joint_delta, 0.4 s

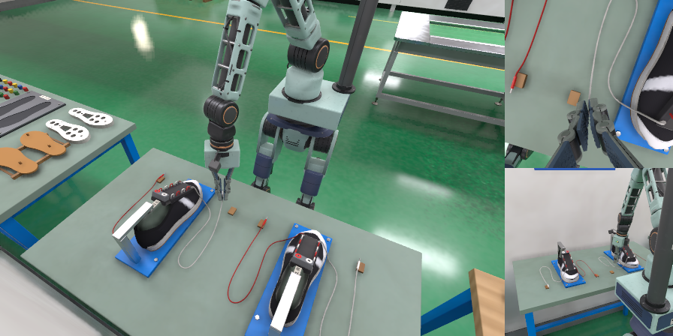R joints 15 35 3 119 6 18 -52, 481 -88 85, 15 3 -99, 55 -83 6, 5. Torso joints 431. Base. Camera 892 206 698, -64 -30 -71, -44 90 2

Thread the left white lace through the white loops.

R795485729544413461160495 B500500500
